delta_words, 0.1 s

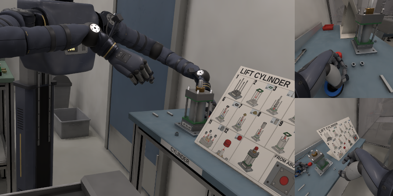R 15 222 1053, 48 71 52, 73 -1 -68, 12, tips 15 28 125, 15 66 126, 6 43 74, -10 40 66, -21 39 59. L 256 429 1338, -39 82 -42, -63 9 77, 2, tips 19 -34 106, 18 -57 109, 7 -44 69, -10 -41 62, -21 -40 56. Base. Camera 427, 2 26 97, 100 -9 0

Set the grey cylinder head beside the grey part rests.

R right 1 close 1t500500500i500501500m500500500r500500500l500500500 L right 1 down 2 away 1 tipaway 0 close 1t499500500i501502499m500500500r500501501l500500500 B500500500
